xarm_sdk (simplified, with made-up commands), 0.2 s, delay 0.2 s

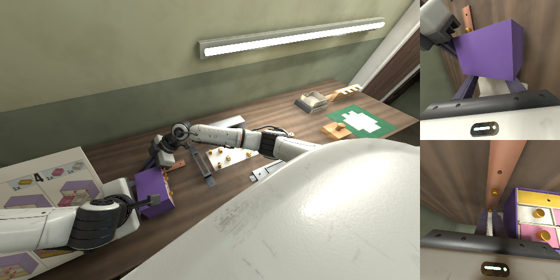R 503 41 32, 12 74 -66, -99 16 0, 12. L 415 73 56, 52 -8 -85, -84 12 -52, 70. Base. Camera 135 -42 551, 54 -36 -76, -55 -84 0
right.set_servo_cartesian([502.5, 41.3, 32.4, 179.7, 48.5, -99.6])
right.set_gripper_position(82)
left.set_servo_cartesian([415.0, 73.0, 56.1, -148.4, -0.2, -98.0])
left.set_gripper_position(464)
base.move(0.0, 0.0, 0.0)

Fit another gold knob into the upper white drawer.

right.set_servo_cartesian([508.6, 9.5, 61.5, 160.8, 44.7, -126.0])
right.set_gripper_position(0)
left.set_servo_cartesian([414.9, 72.9, 56.0, -148.4, -0.2, -98.0])
base.move(0.0, -0.1, 0.0)
